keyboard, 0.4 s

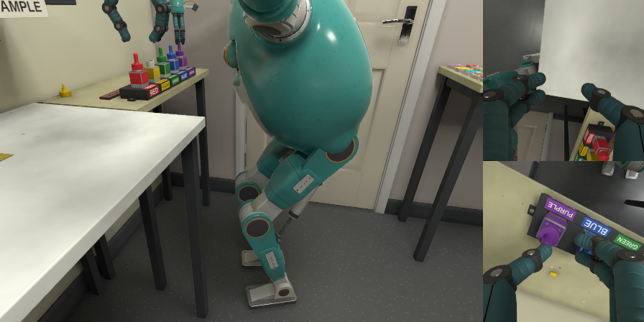R -251 106 1264, -2 100 3, 28 4 -96, 27, tips 0 -22 146, 12 21 147, -12 21 146. L -198 41 618, 0 100 0, -100 0 8, 42, tips 0 30 146, 12 -29 147, -12 -29 146. Base. Camera 1056, 0 46 89, 100 -1 0

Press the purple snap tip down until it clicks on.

R> r5 z15 thumb 0 -6 -1 index 0 5 0 middle 0 6 0
